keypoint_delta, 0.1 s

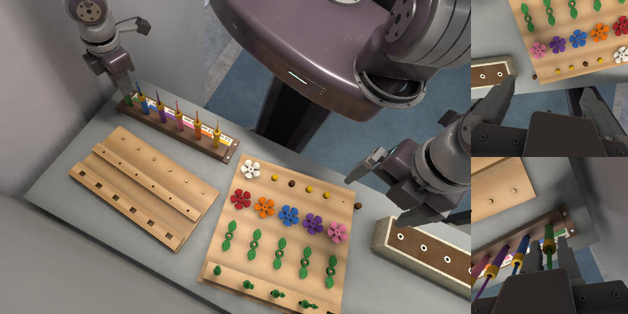R -221 546 429, 1 100 0, -73 0 69, 24. L 285 417 127, 1 100 0, -71 1 70, 94. Base. Camera 663, 9 91 41, 99 -10 0

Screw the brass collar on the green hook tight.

R501500500510500519489500481 L500500500 B500500500
